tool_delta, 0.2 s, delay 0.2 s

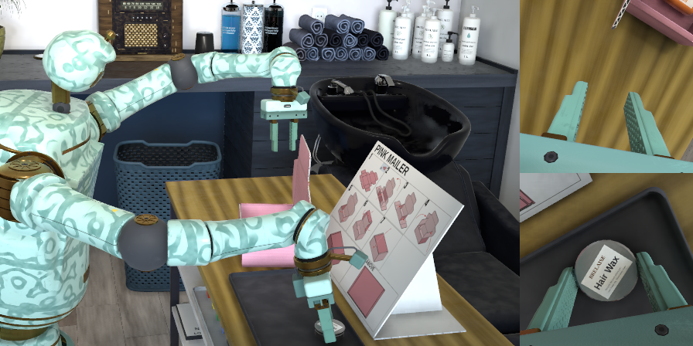R 157 719 1250, 26 96 -2, -3 -1 -100, 59. L 83 552 1867, 4 99 -13, -94 -1 -33, 38. Base. Camera 741, 1 32 95, 100 -4 0

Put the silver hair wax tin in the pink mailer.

R499500500500500500495 L500500500 B500500500
